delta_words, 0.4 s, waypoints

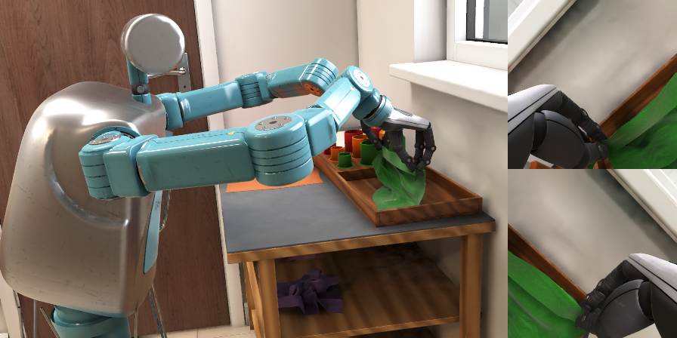R 304 332 1086, 19 98 3, 97 -19 14, 0, tips 16 37 124, 21 50 125, 6 50 125. L 277 333 1277, 19 98 3, -97 19 -14, 0, tips 15 -38 124, 21 -52 126, 2 -50 124. Base. Camera 442, -2 28 96, 100 9 0

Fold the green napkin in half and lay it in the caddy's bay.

R right 10 down 8 away 2 tipright 1t504533484i498479489m499490495 L right 9 down 8 away 2 tipright 1t505466483i498523489m502509495
